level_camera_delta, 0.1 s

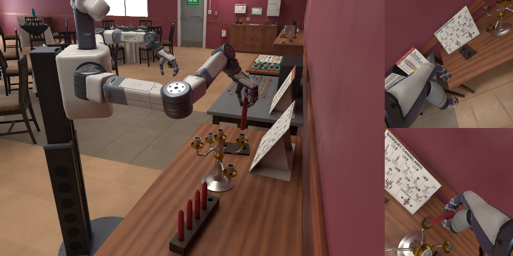R 228 389 1151, 0 100 0, 99 0 -15, 12, tips 15 30 124, 24 57 126, 7 57 125, -10 43 55, -22 42 51. L -134 396 1699, 0 100 0, -97 0 24, 55, tips 15 -12 125, 24 -82 125, 6 -82 126, -10 -40 66, -21 -39 59. Base. Camera 769, 1 40 92, 100 -2 0

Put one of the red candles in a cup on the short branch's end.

R501505500500500500488t501514496i498493497m500493497r500500500l501500500 L500500500500500500501t500500500r500500500l500500499 B500500500
